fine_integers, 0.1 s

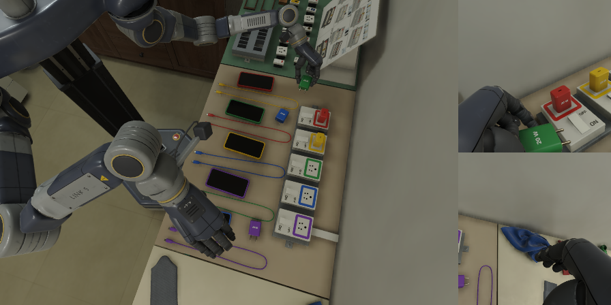R 592 1 379, 0 0 -100, 100 0 0, 96, tips 15 -12 123, 21 106 124, 4 106 125, -13 107 122, -28 104 102. L 429 598 116, 29 -36 -89, -92 -35 -16, 20, tips 17 -23 124, 15 -70 125, 6 -45 62, -10 -43 56, -22 -42 51. Base. Camera 679 1 920, -28 22 -93, 69 72 -4
59245,76,37929,22210,22218,-52,9600,1493,-1202,12307,2112,10563,12425,394,10632,12533,-1255,10667,12163,-2815,10435,10223,42867,59832,11596,23845,-17109,6932,1968,1657,-2288,12440,1506,-7042,12513,625,-4470,6247,-994,-4314,5568,-2170,-4168,5059,0,0,0

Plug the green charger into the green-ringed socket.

59233,50,37932,22213,22222,-36,9600,1492,-1200,12307,2112,10562,12425,393,10631,12533,-1256,10666,12164,-2815,10434,10224,45591,57184,13472,22727,-19985,4727,509,1807,-3635,12138,1661,-5843,12211,627,-4450,6308,-990,-4305,5571,-2132,-4167,5057,-3,-1,5
